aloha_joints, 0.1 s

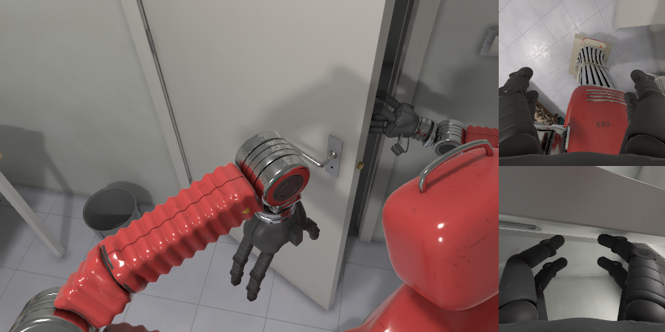R joints 3 76 -19 124 66 19 -10, 517 -268 1136, 77 60 21, -30 4 95, 44, tips 18 -31 147, 18 29 146, -18 31 146, -18 -30 146. L joints 131 45 -77 130 -42 101 14, 246 155 1253, 0 0 -100, 20 -98 0, 126, tips 18 74 147, 18 -74 147, -18 -74 147, -18 74 147. Torso joints 464. Camera -46 340 1931, 55 -29 -78, -54 -84 -7
[2.287, 0.790, -1.341, 2.262, -0.741, 1.761, 0.250, 1.00, 0.018, 0.074, 0.147, 0.018, -0.074, 0.147, -0.018, -0.074, 0.147, -0.018, 0.074, 0.147, 0.053, 1.330, -0.331, 2.157, 1.145, 0.340, -0.176, 0.35, 0.018, -0.031, 0.147, 0.018, 0.029, 0.146, -0.018, 0.031, 0.146, -0.018, -0.030, 0.146, 0.464]

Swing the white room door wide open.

[2.287, 0.791, -1.341, 2.263, -0.741, 1.761, 0.249, 1.00, 0.018, 0.074, 0.147, 0.018, -0.074, 0.147, -0.018, -0.074, 0.147, -0.018, 0.074, 0.147, 0.234, 1.241, -0.476, 2.201, 1.018, 0.227, -0.104, 0.37, 0.018, -0.031, 0.147, 0.018, 0.032, 0.147, -0.018, 0.031, 0.146, -0.018, -0.031, 0.146, 0.464]
